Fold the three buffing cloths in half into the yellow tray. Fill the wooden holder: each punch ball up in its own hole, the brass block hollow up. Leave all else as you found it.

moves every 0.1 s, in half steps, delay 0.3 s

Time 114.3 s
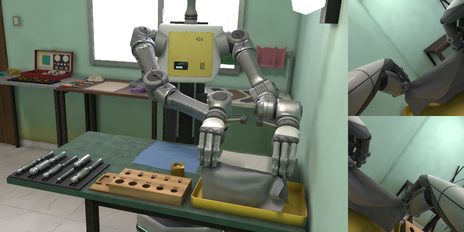C516 R531601474486587454474452416000t517541634i525554636m507557636r489552631e486565587 L575601460486587453526549583000t520443630i524429635m506440633r489438632e596574592

R504530529506500499500t501512496 L506530529504500499500t503473482
R505528533506500499500t501512496 L506526531506500499500t503473482
R507526533506500497500t501512496e493514507 L505526533506500499500t503473482
R507524535t501512496 L507526535506500499500t503473482
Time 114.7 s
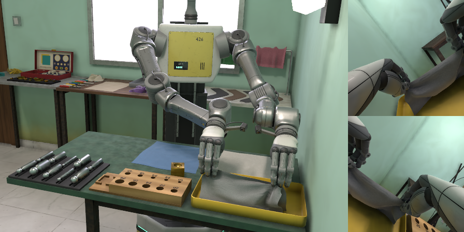C516 R532608477487589456474454415000t517541634i525554636m507557636r489552631e487569589 L576608463487588455525547585000t520443630i524429635m506440633r489438632e597578595

R505524535504500499500t501512496 L509522536504502499500t503473482
R509522538506498499500t501512496 L509520538504502499500t503473482
R509520538t501512496 L509520538504500499500t503473482
R509520538504500499500t501512496 L507518535504500499500t503473482
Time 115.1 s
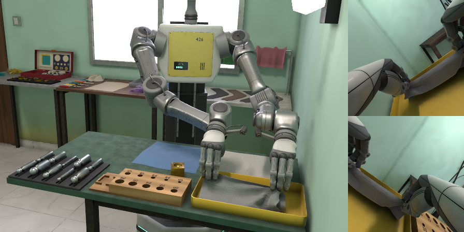C516 R534615484488590459473457414000t517541634i525554636m507557636r489552631e484573590 L578615470488590459526543587000t520443630i524429635m506440633r489438632e600584599

R507518533t501512496 L507516533t503473482
R506514531504500499500t501512496 L508514531502500498500t503473482
R506510529t501512496 L506512529t503473482
R505508525t501512496 L505508525502500500500t503473482
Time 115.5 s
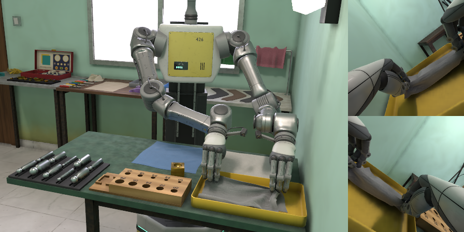C516 R536620491489592462474460412000t517541634i525554636m507557636r489552631e482578593 L580620477489592462527540588000t520443630i524429635m506440633r489438632e603590605

R503506521502500500500t501512496 L503506523502500500500t503473482
R504504517t501512496 L502504516t503473482
R502504514t501512496 L502504512502500498500t503473482
Rt501512496 L501500508t503473482
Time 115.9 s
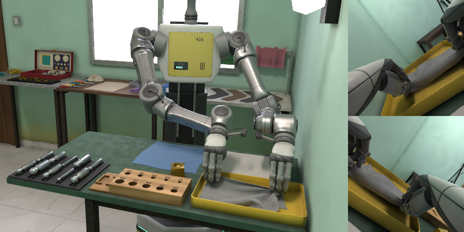C516 R538623496489592463473462411000t517541634i525554636m507557636r489552631e481581595 L582623483489592463527539588000t520443630i524429635m506440633r489438632e606594610

Rt501512496 L499498506t503473482
Rt501512496 Lt503473482
Rt501512496 Lt503473482
Rt501512496 Lt503473482
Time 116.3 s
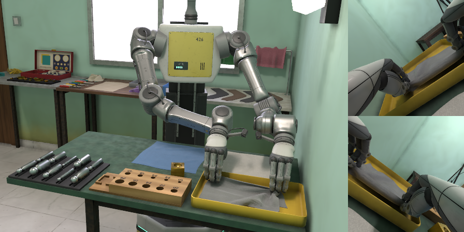C516 R539624499489593464474463411000t517541634i525554636m507557636r489552631e481583596 L583624485490593464527538589000t520443630i524429635m506440633r489438632e607595612

Rt501512496 L498496502t503473482
Rt501512496 Lt503473482
Rt501512496 L498496500t503473482
Rt501512496 Lt503473482
Rt501512496 Lt503473482
Rt501512496 Lt503473482
Rt501512496 Lt503473482
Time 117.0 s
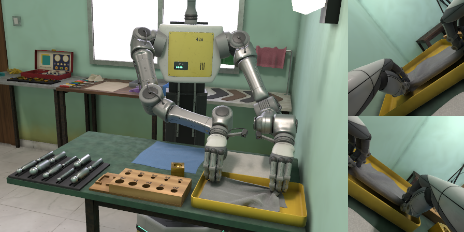C516 R539624499489593464474463411000t517541634i525554636m507557636r489552631e481583596 L583624485489593464527537589000t520443630i524429635m506440633r489438632e607595612

Rt501511497i498494498 Lt503475483i498524491m500508497
R497496504t500503498i500503500m500503499r500508502 L498496502t500490493i499515495m500500499r500495500
Rt498489500i500515501m500514500r500519502 L500494502t496517502i500500499m500488501r500486500
R499494504t497480500i501525500m500518500r500530502 L499492504t494535504i500490500m500483502r500487500
R499492504t497479500i500523499m500515499r500522500 L499492504t493539505i500487501m501480503r500486500
R499492504t498485500m500513500r500511498 L497494504t496526502m500487501
R497494504t499492500m500508500r500503498 L499492504t498511500i500496500m500494500
